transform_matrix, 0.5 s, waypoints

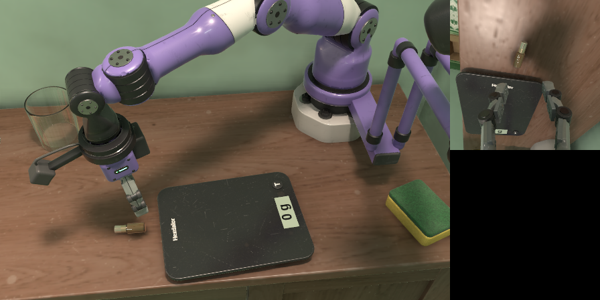R 359 222 81, -11 -10 -99, 35 -93 6, 45. Camera 267 673 623, -6 -69 -72, -100 10 0
matrix: 0.929 0.352 -0.114 0.359 0.341 -0.934 -0.104 0.222 -0.142 0.057 -0.988 0.081; gripper: 0.045

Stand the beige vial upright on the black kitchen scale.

matrix: 0.993 -0.008 -0.117 0.371 -0.007 -1.000 0.003 0.231 -0.117 -0.002 -0.993 0.050
